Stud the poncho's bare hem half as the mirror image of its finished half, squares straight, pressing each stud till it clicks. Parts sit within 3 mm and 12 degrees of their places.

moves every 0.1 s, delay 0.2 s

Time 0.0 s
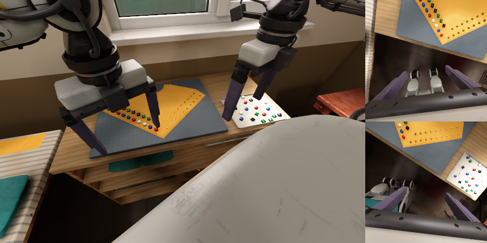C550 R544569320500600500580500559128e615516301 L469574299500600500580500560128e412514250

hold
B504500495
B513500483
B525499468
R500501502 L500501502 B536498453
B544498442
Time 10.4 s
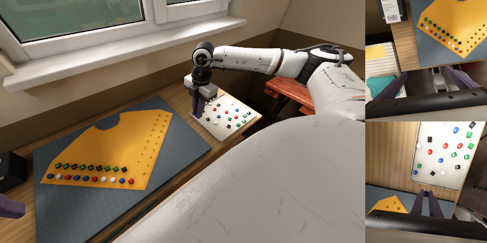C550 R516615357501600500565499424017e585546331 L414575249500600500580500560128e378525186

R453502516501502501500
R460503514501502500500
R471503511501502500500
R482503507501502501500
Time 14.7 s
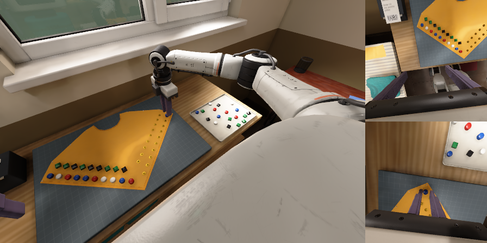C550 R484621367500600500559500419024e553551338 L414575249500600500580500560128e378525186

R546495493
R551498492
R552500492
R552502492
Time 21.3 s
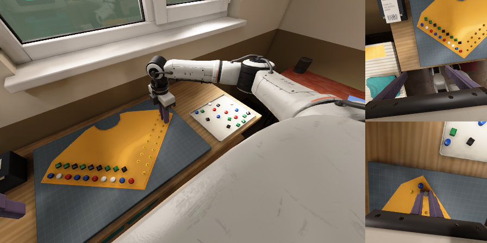C550 R481626360500600501559501419016e552555338 L414575249500600500580500560128e378525186

R500506500
R500503500
R500501500500500500510
R500500500500500500508
hold
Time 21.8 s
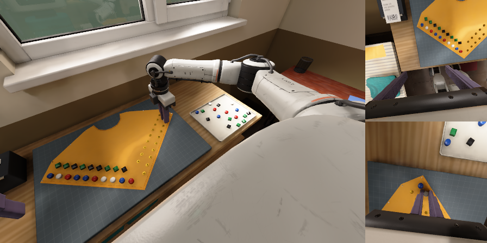C550 R481626359500600500559500419016e553554337 L414575249500600500580500560128e378525186

hold
R500499500
R500491500
R501484501500500500504
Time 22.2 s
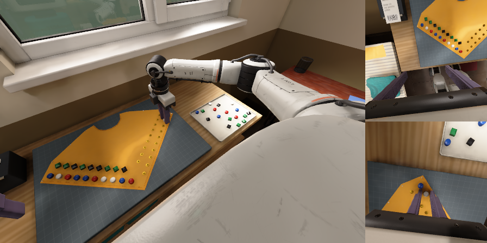C550 R481626359500600500559500419024e553554337 L414575249500600500580500560128e378525186

R506484503
R514488505
R526490509
R535491512
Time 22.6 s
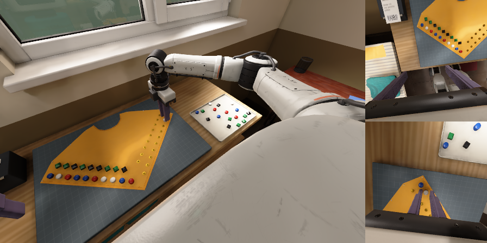C550 R482621359500600500559500419024e554552337 L414575249500600500580500560128e378525186

R541494515
R545497516
R546499516
R547501517
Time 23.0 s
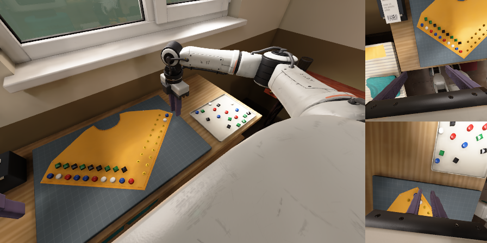C550 R497617364500600500559500419028e566550337 L414575249500600500580500560128e378525186

R547502516
R547502516
R546502517
R546504517
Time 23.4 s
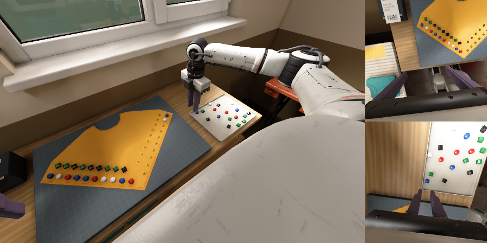C550 R517617371500600500559500419028e581548332 L414575249500600500580500560128e378525185

R541507515
R535509513
R526510509
R517508506
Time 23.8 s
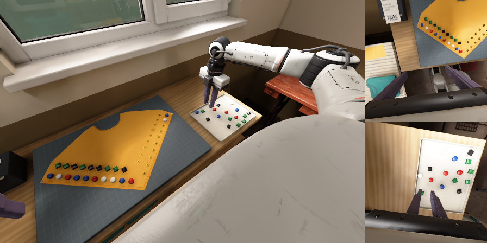C550 R537619378500600500559500419028e592546327 L414575249500600500580500560128e378525185

R509505503
hold
hold
hold
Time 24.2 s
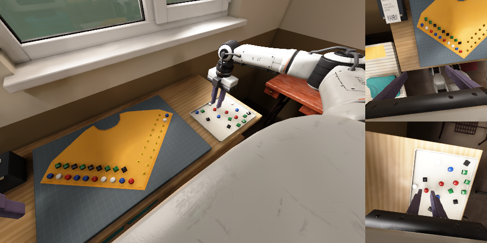C550 R545622381500600500559500419028e595546325 L414575249500600500580500560128e378525185

R499509500
R499518499
R500518499
R500513500
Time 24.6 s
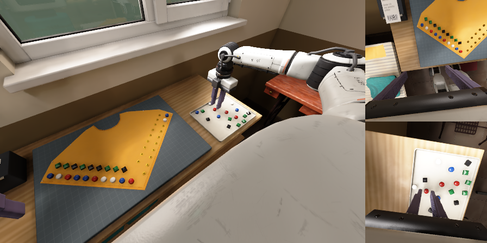C550 R545625381500600500559500419028e595546326 L414575249500600500580500560128e378525186

R500508500
R500504500
hold
hold
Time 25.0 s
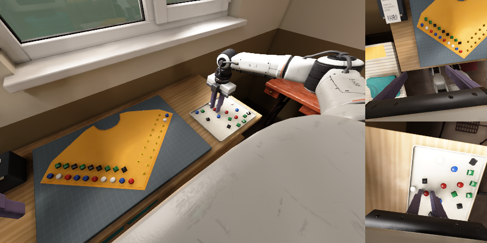C550 R545630381500600500559500419028e594548326 L414575249500600500580500560128e378525186

R500500500500500500472
hold
hold
hold
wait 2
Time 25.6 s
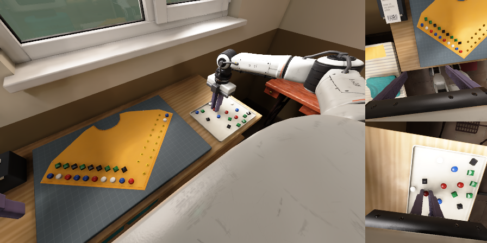C550 R545630381500600500559500419016e594548326 L414575249500600500580500560128e378525186

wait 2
R500492500
R499484499
R493478497
R486476494
R475477489e492494506
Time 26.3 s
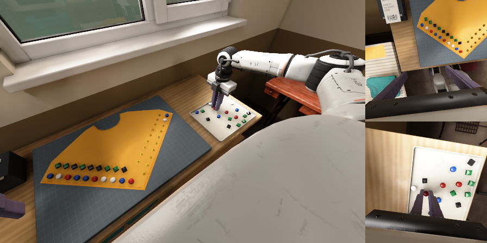C550 R545627381500600500559500419016e594547325 L414575249500600500580500560128e378525186

R465480484
R457487480
R454494479
R453498478
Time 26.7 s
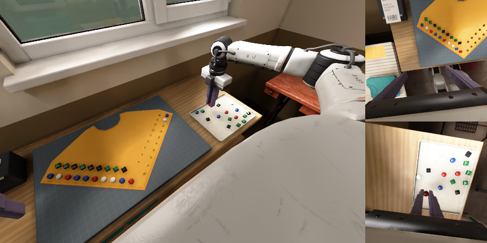C550 R535617376500600501559500419016e592545328 L414575249500600500580500560128e378525186

R453499478
R453499478
R453500479
R453501478e465503509
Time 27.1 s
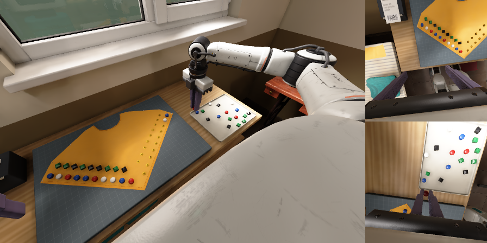C550 R514615367501600500559500419016e580547333 L414575249500600500580500560128e378525186

R454501478e465503507
R458501481500500501500e466503505
R464503484
R474503488
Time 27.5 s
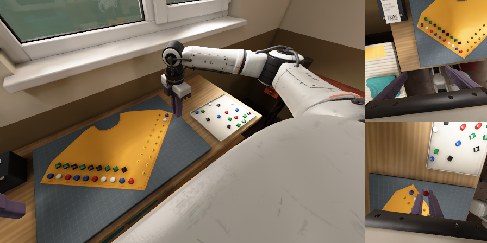C550 R493615357501600500559500419016e565549337 L414575249500600500580500560128e378525186

R483503492
R492502496
hold
hold
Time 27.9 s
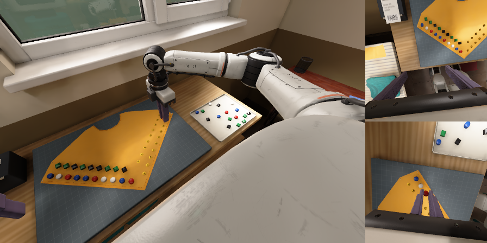C550 R481616352500600500559500419016e555551338 L414575249500600500580500560128e378525186

hold
R497511498
R495522497
R497521498
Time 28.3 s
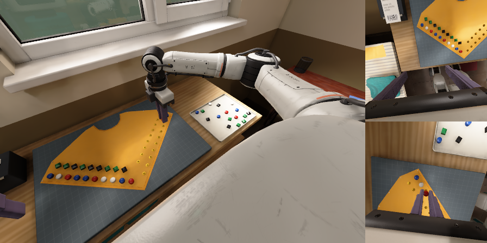C550 R480617352500600500559500419016e554551338 L414575249500600500580500560128e378525186

R499514500
R500511500
R500510500
R500511499
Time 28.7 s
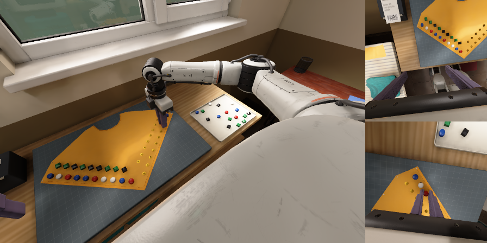C550 R479625351500600500559500419016e553554337 L414575249500600500580500560128e378525186

R501516499
R501516499
hold
hold
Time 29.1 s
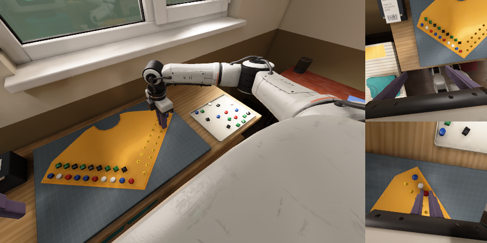C550 R479626352500600501559501419016e552555337 L414575250500600500580500560128e378525186

hold
R500511499
R500506500
R500503500
R500501500500500500510
R500500500500500500508
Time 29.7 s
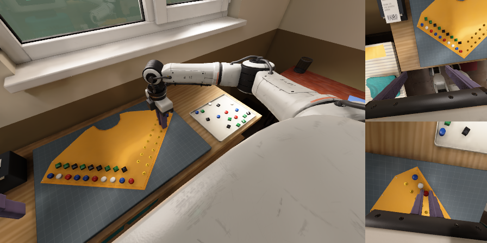C550 R479626351500600500559500419016e553555337 L414575249500600500580500560128e378525186

hold
hold
R500499500
R500491500
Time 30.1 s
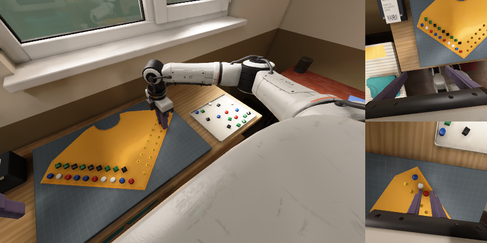C550 R479626351500600500559500419024e553555337 L414575249500600500580500560128e378525186

R501484501500500500504
R507484502
R515487504
R527490507
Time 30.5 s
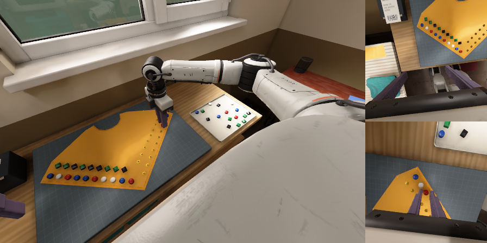C550 R480623351500600500559500419024e553553337 L414575249500600500580500560128e378525186

R537491510
R545494511
R549498512
R550500513
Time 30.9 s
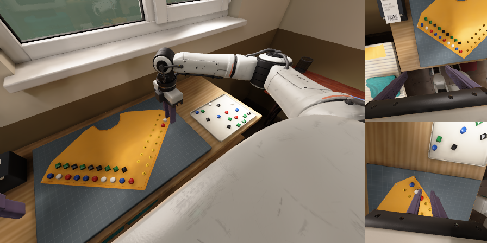C550 R491618354500600501559501419028e564551337 L414575249500600500580500560128e378525185

R550500513
R550500513
R550502513
R550503513
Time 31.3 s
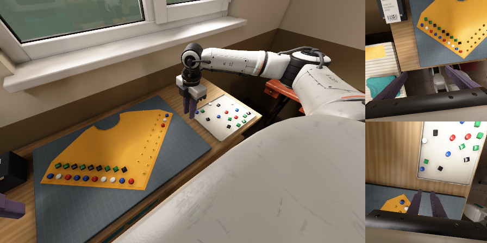C550 R512617359500600501559501419028e583548332 L414575249500600500580500560128e378525185

R549504512
R545507511
R539509510
R528510508
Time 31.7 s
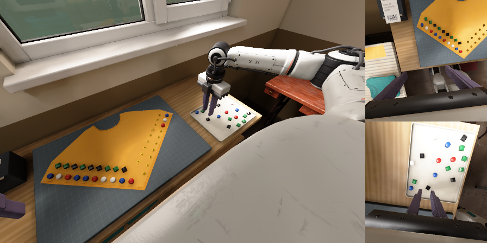C550 R534618364500600500559500419028e597544324 L414575249500600500580500560128e378525185

R518508505
R509505502
hold
hold
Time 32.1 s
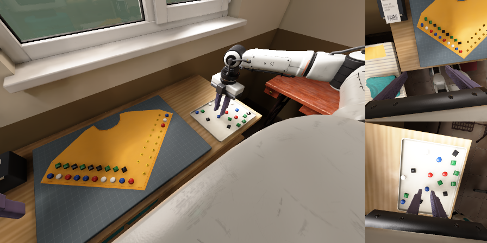C550 R547622368500600500559500419028e603542319 L414575249500600500580500560128e378525185

hold
R499510500
R499518500
R500518500
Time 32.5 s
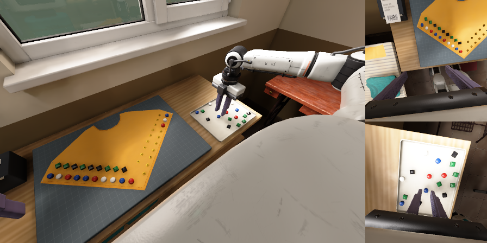C550 R548623368500600500559500419028e604542319 L414575249500600500580500560128e378525186

R500513501
R500508500
R500504500
hold
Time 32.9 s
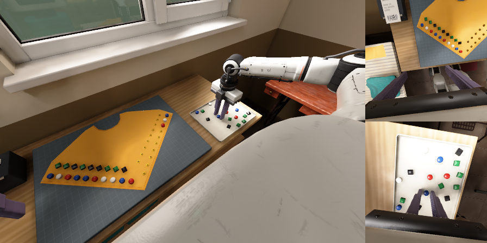C550 R548630368500600500559500419028e603544320 L414575249500600500580500560128e378525186

hold
R500500500500500500472
hold
hold
hold
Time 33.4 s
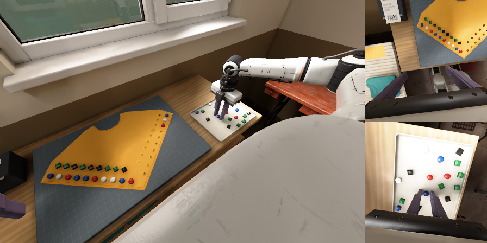C550 R548630368500600500559500419028e602544320 L414575249500600500580500560128e378525186

hold
hold
R500491500
R499483500
R493478498
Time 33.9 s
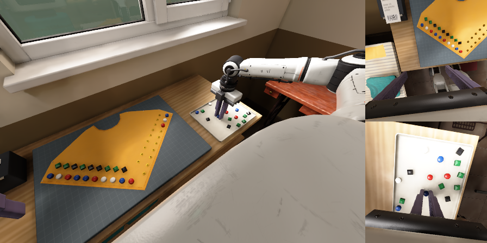C550 R548630368500600500559500419017e602544320 L414575249500600500580500560128e378525185

R485477494
R472477490
R462480487
R455488484e475503518
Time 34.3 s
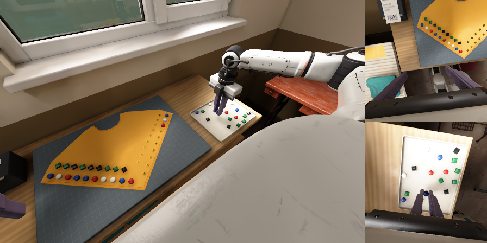C550 R543620366500600501559501419017e602543320 L414575249500600500580500560128e378525186

R451494482
R449497482
R449500481
R449500482
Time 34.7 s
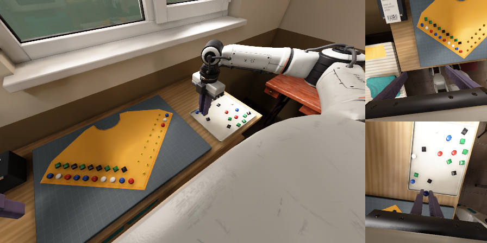C550 R523615359500600500559500419017e593544327 L414575249500600500580500560128e378525186

R449500482
R449500482
R451501482
R455502484
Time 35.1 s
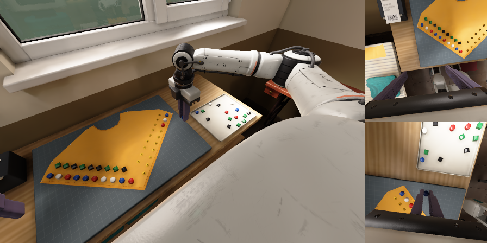C550 R500615351500600500559500419017e576548334 L414575249500600500580500560128e378525186

R461503486
R472503490
R482503494
R491502497
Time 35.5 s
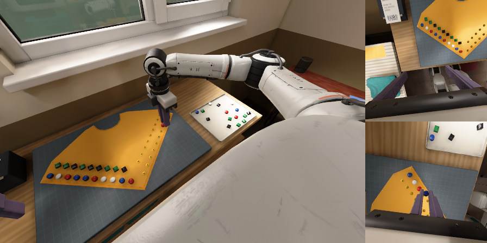C550 R482616345501600500559500419017e558551337 L414575249500600500580500560128e378525186

hold
hold
hold
R498511498
R496522497
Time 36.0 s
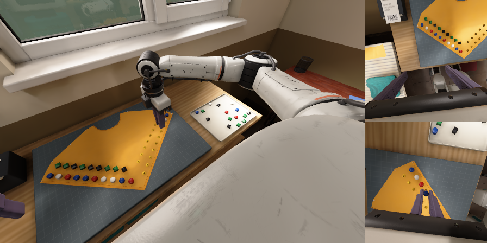C550 R478617344500600500559500419017e553552337 L414575249500600500580500560128e378525186

R497521498
R499514499
R500511500
R501511500
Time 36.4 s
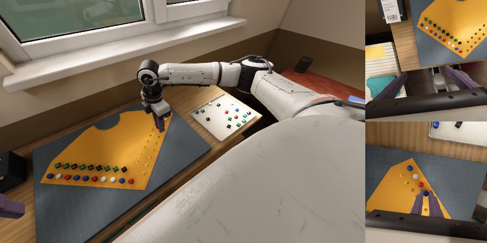C550 R477623343500600500559500419017e552555337 L414575249500600500580500560128e378525185

R500511499
R501516499
R501517499
hold
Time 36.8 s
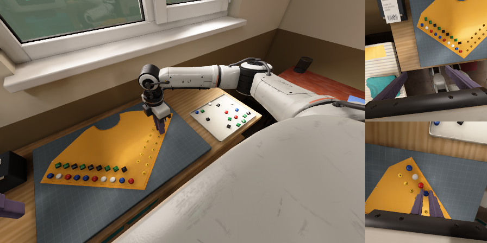C550 R477626344500600501559501419017e552556337 L414575249500600500580500560128e378525186

hold
R500511499
R500506500
R500503500
R500501500500500500510
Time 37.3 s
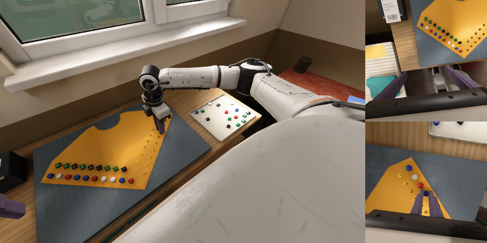C550 R477626344500600501559501419017e552556337 L414575249500600500580500560128e378525186

R499500500500500500507
hold
hold
R500499500
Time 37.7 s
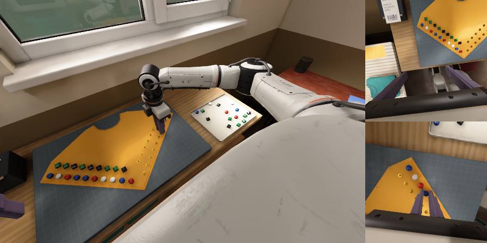C550 R477626343500600500559500419018e552556337 L414574249500600500580500560128e378525186

R501491500
R502483501500500500504
R507483503
R514488506
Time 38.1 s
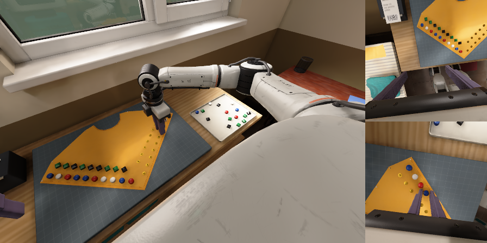C550 R477623343500600500559500419024e552554337 L414574249500600500580500560128e378525186

R525490510
R536491514
R543494516
R546497517
